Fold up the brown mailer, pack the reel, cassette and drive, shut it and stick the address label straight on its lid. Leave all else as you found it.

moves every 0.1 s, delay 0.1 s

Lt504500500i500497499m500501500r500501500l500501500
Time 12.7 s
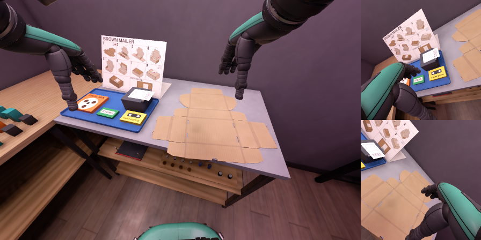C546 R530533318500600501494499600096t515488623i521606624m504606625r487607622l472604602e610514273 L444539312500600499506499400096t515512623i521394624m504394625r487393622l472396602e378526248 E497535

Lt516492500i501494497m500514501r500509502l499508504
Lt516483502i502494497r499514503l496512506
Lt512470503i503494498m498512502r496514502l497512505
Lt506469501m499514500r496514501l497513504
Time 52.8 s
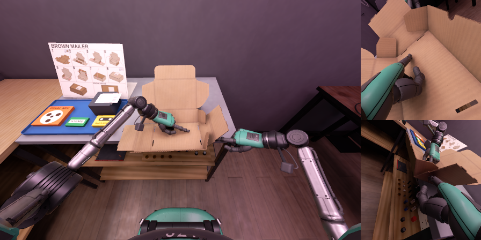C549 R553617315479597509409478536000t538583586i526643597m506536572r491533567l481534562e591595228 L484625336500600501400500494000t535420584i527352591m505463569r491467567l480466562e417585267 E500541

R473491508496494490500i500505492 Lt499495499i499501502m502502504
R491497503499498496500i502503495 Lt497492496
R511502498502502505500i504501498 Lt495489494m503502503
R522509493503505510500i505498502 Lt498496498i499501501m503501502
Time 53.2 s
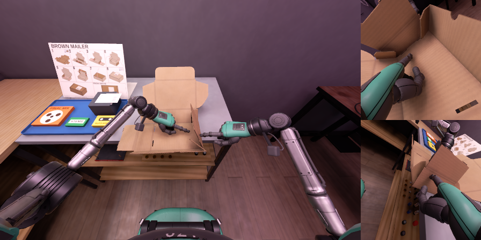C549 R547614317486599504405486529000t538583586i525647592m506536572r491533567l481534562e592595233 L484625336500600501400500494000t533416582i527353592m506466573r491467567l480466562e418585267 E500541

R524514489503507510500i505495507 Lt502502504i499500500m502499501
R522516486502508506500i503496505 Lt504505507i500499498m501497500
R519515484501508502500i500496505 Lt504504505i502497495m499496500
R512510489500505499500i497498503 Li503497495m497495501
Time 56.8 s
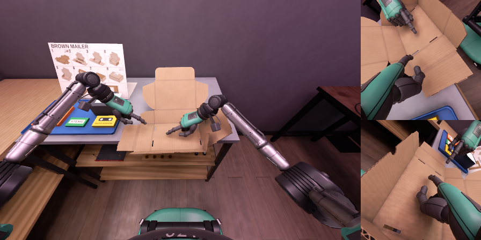C549 R509621333502600499400502503000t538583586i527644596m506536572r491533567l481534562e581586269 L428607340469595497406469489000t537417586i526357597m506465572r491467567l480466562e396568265 E500541

R500512500 L472498507499500506500
Ri499496505
R501507499i498493508 L499501501i500500499
Ri497492509
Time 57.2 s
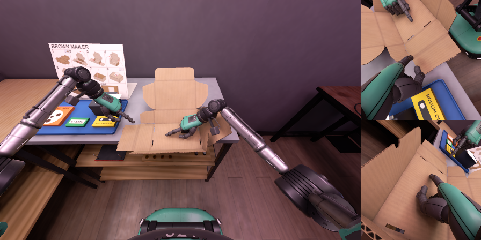C549 R509624333500600500400500503000t538583586i527646594m506535572r491533567l481534562e581587269 L418606342463593495408462489000t537417586i526357597m506465572r491467567l480466562e395566266 E500541

Rm500501500
Ri497492509
hold
Ri498492509m500501501 L501500501
Ri498491510m500500502
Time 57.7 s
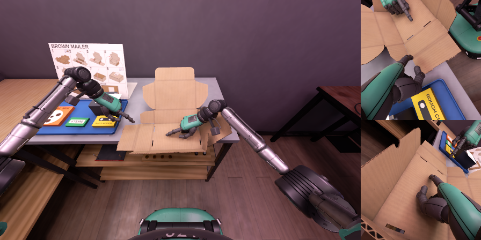C549 R509624333499600500400499503000t538583586i527645595m506536571r491533567l481534562e581587268 L417606342462593496408462489000t537417586i526357596m506465572r491467567l480466562e395566266 E500541

Ri498490510m499500503
hold
hold
Ri499491510m500501501 L501496505499500507500
Ri499492509m501501500 L503491509498500515500
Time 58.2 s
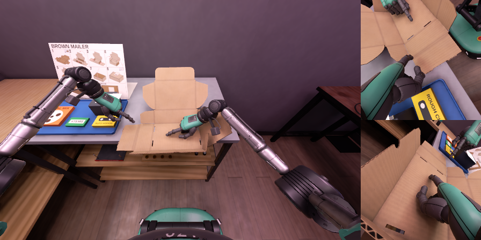C549 R509624333499600500400499503000t538583586i527644595m505535573r491533567l481534562e581587268 L418606342462592495408462489000t537417586i526357596m506465572r491467567l480466562e395566266 E500541

Rm501501499 L504490517498500519500
Ri500490510m502501498 L504495524498500517500i500500501
Rm502500498 L507505532499500511500
Rm501499498 L511514535500501503500
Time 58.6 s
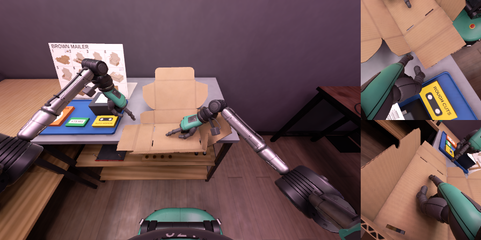C549 R509624333499600500400499503000t538583586i526645595m506537572r491533567l481534562e581587268 L418603350441581492420441491000t537417586i526357597m506465572r491467567l480466562e402562276 E500541

Ri501490510m499498499 L513517526501501494500
Rm497498500 L514515512502502486500
Ri500491510m497498501 L511515502503503482500
Ri499491509m497499502 L508514495502503482500i500500499
